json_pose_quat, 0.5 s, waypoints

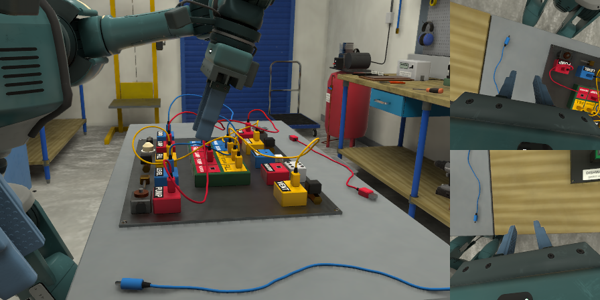R 330 -401 203, 38 17 -91, 42 -91 0, 36. L 385 -38 204, -32 -7 -95, -28 96 2, 36. Base. Camera 486 -611 336, -12 95 -27, 99 12 0
{"right": {"position": [0.330, -0.401, 0.203], "rotation": [0.045, -0.954, -0.209, -0.211], "gripper": 0.036}, "left": {"position": [0.385, -0.038, 0.204], "rotation": [0.165, 0.139, -0.976, 0.014], "gripper": 0.036}, "base": [0.000, 0.000, 0.000]}

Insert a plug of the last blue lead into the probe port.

{"left": {"position": [0.318, -0.138, 0.098], "rotation": [0.390, 0.151, -0.907, 0.058]}}
